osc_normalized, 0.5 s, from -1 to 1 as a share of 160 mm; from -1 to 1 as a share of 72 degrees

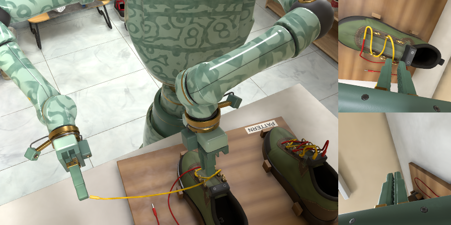R 615 -266 153, 88 35 -32, -31 -8 -95, 2. L 579 8 194, 22 13 -97, 90 36 26, 12. Base. Camera 1004 -91 862, -66 2 -75, 3 100 1

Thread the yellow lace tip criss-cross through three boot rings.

[0.032, 0.014, 0.019, 0.123, 0.057, -0.004, 0.99, -0.006, -0.083, 0.048, -0.009, -0.067, -0.319, 0.73, 0.000, 0.000, 0.000]
